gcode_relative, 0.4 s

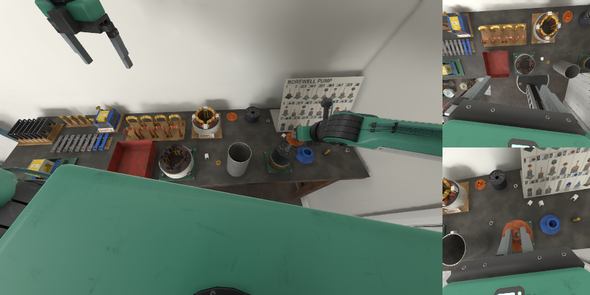R 511 -231 259, 49 14 -86, 26 -97 0, 19. L 459 384 526, 0 0 -100, 0 -100 0, 110. Base. Camera 119 11 749, 50 9 -86, 18 -98 0

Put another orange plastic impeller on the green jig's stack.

T1 G91 G1 X0.6 Y-1.7 Z-9.3 A0.0 B0.0 C0.0 S9.1
T2 G91 G1 X0.8 Y0.5 Z-0.4
